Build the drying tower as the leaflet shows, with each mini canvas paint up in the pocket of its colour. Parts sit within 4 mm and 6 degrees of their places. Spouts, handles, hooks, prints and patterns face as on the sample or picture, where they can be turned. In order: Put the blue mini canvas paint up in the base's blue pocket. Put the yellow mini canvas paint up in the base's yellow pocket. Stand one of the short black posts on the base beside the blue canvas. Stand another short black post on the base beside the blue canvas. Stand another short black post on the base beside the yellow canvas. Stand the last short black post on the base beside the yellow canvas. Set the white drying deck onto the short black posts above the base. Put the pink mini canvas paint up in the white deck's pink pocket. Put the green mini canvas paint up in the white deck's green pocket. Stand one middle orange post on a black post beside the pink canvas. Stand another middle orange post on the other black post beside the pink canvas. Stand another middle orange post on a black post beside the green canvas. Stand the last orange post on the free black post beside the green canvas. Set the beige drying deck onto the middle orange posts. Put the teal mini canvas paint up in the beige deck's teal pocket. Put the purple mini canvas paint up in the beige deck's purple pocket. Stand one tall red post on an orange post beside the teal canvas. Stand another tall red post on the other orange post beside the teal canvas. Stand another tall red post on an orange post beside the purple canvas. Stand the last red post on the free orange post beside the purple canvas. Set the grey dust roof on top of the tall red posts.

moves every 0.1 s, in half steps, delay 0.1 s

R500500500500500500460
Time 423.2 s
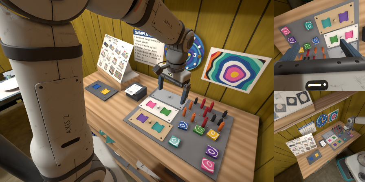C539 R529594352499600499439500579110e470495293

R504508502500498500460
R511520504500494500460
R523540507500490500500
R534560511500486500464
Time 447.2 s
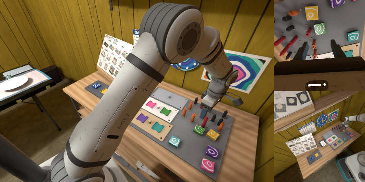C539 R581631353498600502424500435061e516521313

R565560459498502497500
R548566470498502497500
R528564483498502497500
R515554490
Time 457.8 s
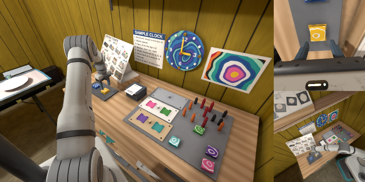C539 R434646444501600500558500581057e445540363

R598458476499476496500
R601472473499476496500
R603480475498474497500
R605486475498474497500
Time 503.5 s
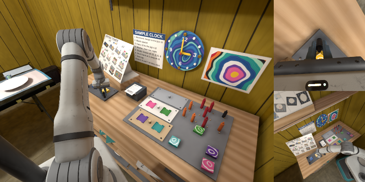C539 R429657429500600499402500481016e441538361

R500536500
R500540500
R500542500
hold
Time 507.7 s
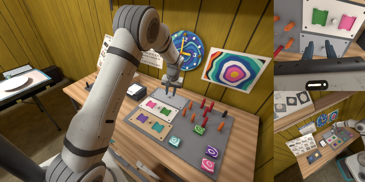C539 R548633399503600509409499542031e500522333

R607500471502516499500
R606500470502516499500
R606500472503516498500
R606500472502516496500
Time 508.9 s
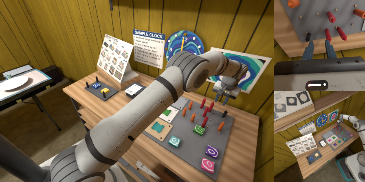C539 R615638381511599511430500572031e534555327

R546526487500508497500
R525522493500506497500
R512516498
R504508499
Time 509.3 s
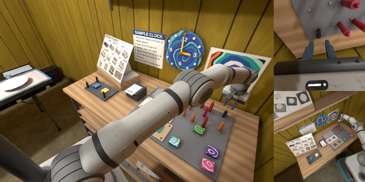C539 R624643379512599511435500576031e538564326

hold
R500500500
hold
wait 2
R500516500
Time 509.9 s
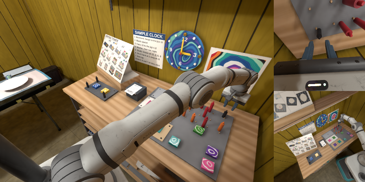C539 R624644379513599511435500576031e538565327

R498534501500502500500
R498548501
R500550500
R499544498
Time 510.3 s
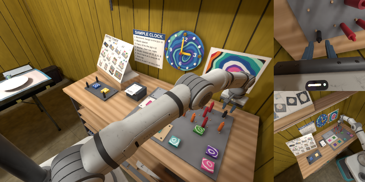C539 R624651379513599511435500576031e539569327

R500534500
R500524500
R500514500
R500506500
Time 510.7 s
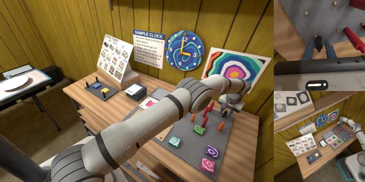C539 R624658379513599511435500576031e540572328

hold
hold
R499498498500500500469
hold
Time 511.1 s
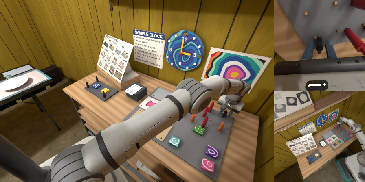C539 R624659379513599511435500576031e540572328

hold
hold
hold
hold
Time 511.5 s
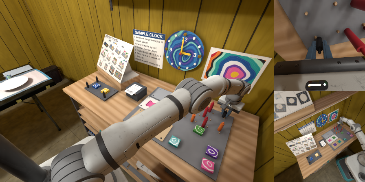C539 R624658379513599511435500576016e540572328

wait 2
R500482500
R498462501
R491436502500496500500
R480420503500492500500
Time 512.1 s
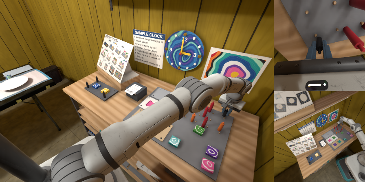C539 R624653379513599511435500576016e539567327

R458414508500488500500
R433420512500486500500
R414438517500486500500
R400460518498488501500
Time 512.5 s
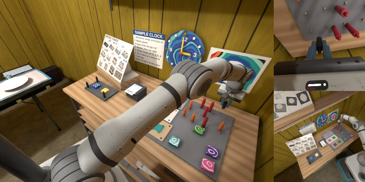C539 R613636381512598512429500570016e530546326

R394480520498488501500
R392490522501486502500
R389494521501486502500
R389494521498486501500
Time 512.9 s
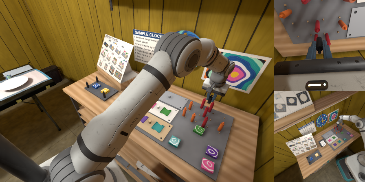C539 R591632385511598514422500563016e517530327

R391494523498488501500
R392496524500488500500
R392496524501486502500
R391494527501486502500
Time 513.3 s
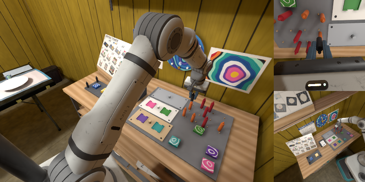C539 R567631390510599514417500555016e504521328

R391494530498486501500
R392494532498486501500
R395494535500486500500
R393496536501488502500
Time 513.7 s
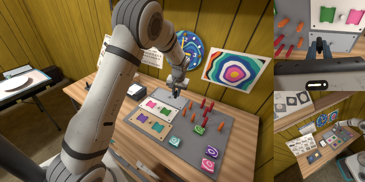C539 R544630397508599515411500546016e493515329

R393494539501488502500
R395494542500486500500
R397494544500486500500
R398496545500488503500
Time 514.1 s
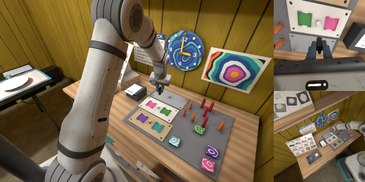C539 R521629405507599516407501537016e482513332

R400496548500486503500
R400496551500486500500
R401496553500486500500
R403494554501486502500
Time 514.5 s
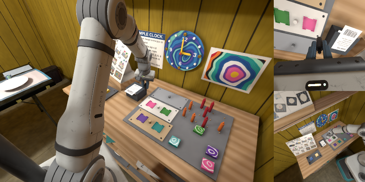C539 R500628415505599516404501528016e473513337

R404494556501488502500
R405494557500488500500
R404496559500486500500
R404496559501486502500
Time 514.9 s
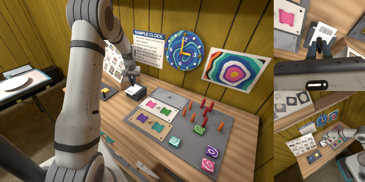C539 R479627427504599516402500519016e464517343

R405496557501486502500
R405500557500486500500
R408514558500488500500
R414528555501488502500
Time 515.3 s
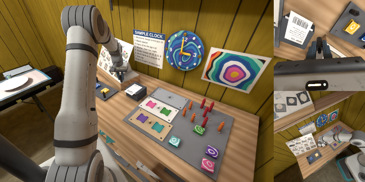C539 R459627440502599516400500509016e455524351

R430548543501488502500
R450562530501488502500
R472562517500492500500
R491554507500494500500
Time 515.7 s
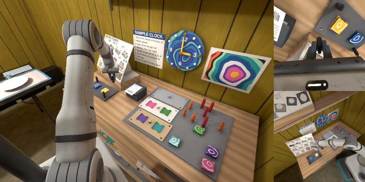C539 R445638448500599516400500500016e450534359

R497536502
R500520500
R499510498
hold
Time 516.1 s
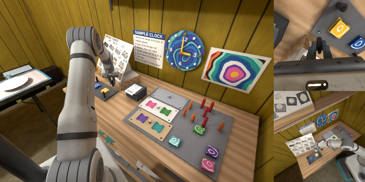C539 R445645449500599516400500498016e450537361

hold
hold
R502500499
hold
hold
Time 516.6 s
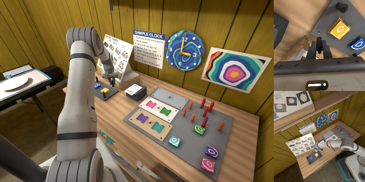C539 R445646448500599516400500498016e450537361

hold
R500508500
R498518501502500499500
R498528501
R500528500
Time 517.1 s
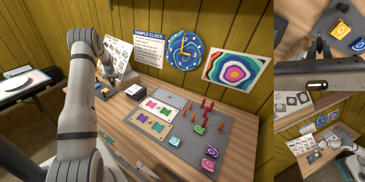C539 R444648449500599517400500499016e450538362

R502526499
R500522500
R500516500
R500512500
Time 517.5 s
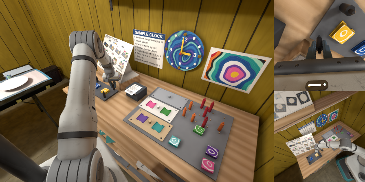C539 R445653449500599517400500499016e450541364

R500510500
R500512500
R500512500
R500514500
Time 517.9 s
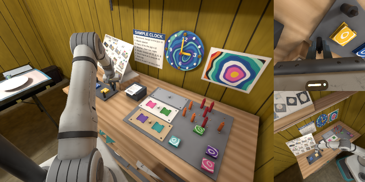C539 R445655449500599517400500499016e450542364

R500518500
R500522500
R500526500
R500528500
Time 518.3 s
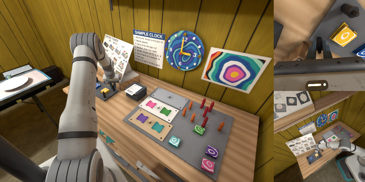C539 R445656449500598517400500499016e450542365

R500530500
R500532500
R500536500
R500542500
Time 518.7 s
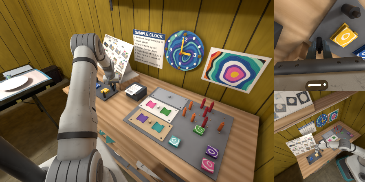C539 R445657449500598517400500499016e450543365

R500544500
R500546500
R500548500
hold
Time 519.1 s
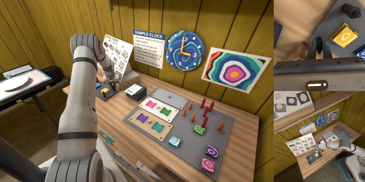C539 R445657449500598519400500498016e450543365

hold
R500534500
R500522500
R500512500
R500502500
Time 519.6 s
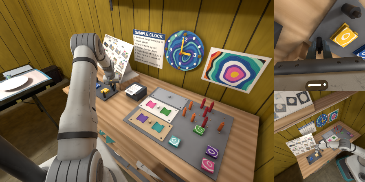C539 R445657449500598518400500498016e450542365

R500500500
R500498500498500501510
hold
hold
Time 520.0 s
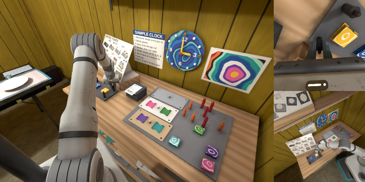C539 R445657449499599517400500498025e450542365

R499498498
R499496498
R500482500
R500464500
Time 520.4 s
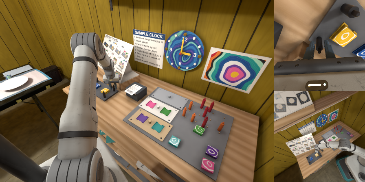C539 R444655449499599517400500498026e450541364

R502436499
R506418495500500500503
R529416482499504498500
R557428465497510500500
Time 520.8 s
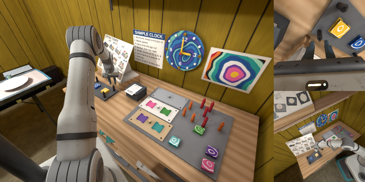C539 R447640447500599517400500499029e451532358

R581450451496516501500
R592472442494522499500
R595490440493524501500
R598496440493524501500
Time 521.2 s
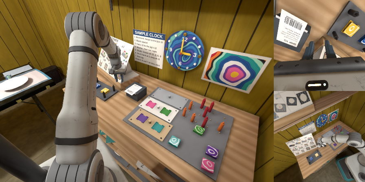C539 R465632436502599513401500514029e460523350

R600502439493522501500
R598504440493522501500
R595508440493524501500
R596508441493524501500
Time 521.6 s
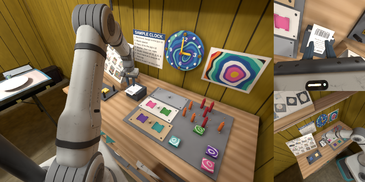C539 R486633423503600508405500531029e469519345

R597512439494522502500
R597516439494522502500
R595520440494524502500
R592522442494524502500
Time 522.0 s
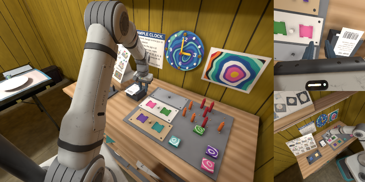C539 R507636410501600504411500547029e480519341

R586528447496522501500
R574532454496518501500
R555536467496514501500
R538536477496512501500
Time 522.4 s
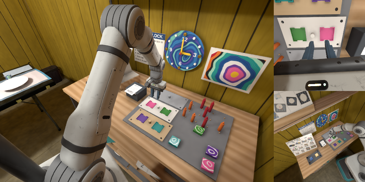C539 R523643400500600500419500558029e489521340

R520530487498508501500
R508518494500504500500
R500510497500502500500
hold
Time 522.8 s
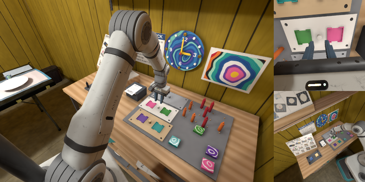C539 R525647399499600499421500562029e492524341

hold
R501500502
hold
R500500500
hold
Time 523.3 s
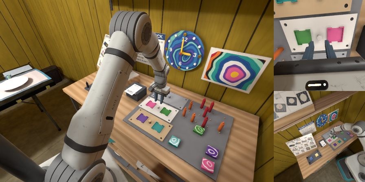C539 R526648399499600499421500562029e492524341

hold
R500514500500502500500
R500530500
R500542500
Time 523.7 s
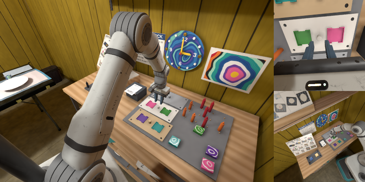C539 R526651399500600499422500562029e493526342

R499546498
R499542498
R499532498
R500520500
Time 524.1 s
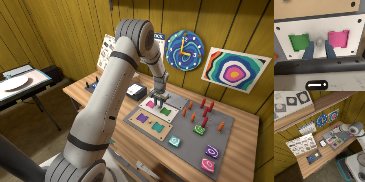C539 R525659399499600499422500562029e495530346

R500512500
R500506500
hold
R500500500500500500471
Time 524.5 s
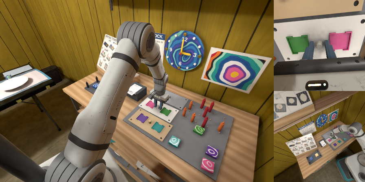C539 R525661399499600499422500562029e495532347

hold
hold
hold
hold
hold
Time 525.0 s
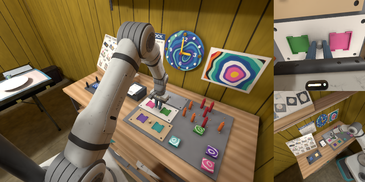C539 R525661399499600499422500562016e495532347

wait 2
R500482500
R500462500
R499436498
R499416498
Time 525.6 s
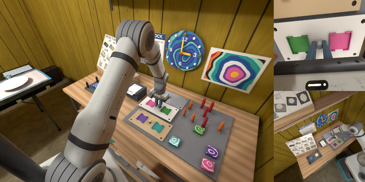C539 R525656399499600499422500562016e494527344

R496400498
R493392498
R490390500
R487390500
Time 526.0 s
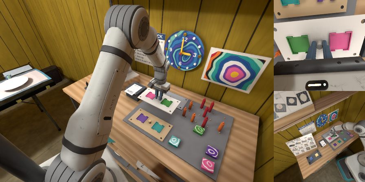C539 R525635398500600499422500562016e488517335

R479392499
R470396498
R452406497
R433424499
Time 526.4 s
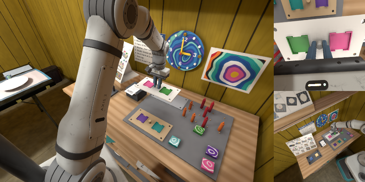C539 R519612398500600499422500562016e480508325

R413462503
R401500507
R397524518
R398528529500500500500
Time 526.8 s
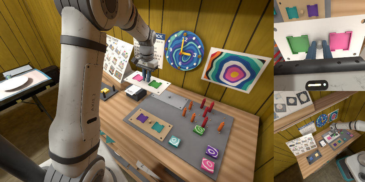C539 R500607399500600499422501562016e471505323

R403530541
R406530546
R410530551
R411530555
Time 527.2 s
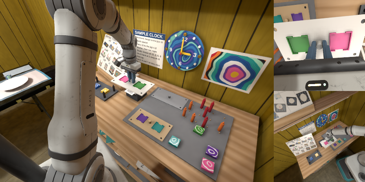C539 R480613408500600499422501563016e464508331

R412530560
R413530561
R416530561
R417528563
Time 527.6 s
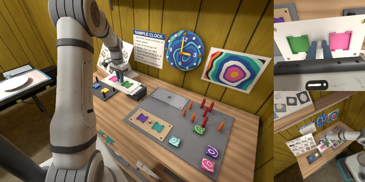C539 R461620421501600499422501563016e457516342

R417528566
R417530566
R418530565
R418530565
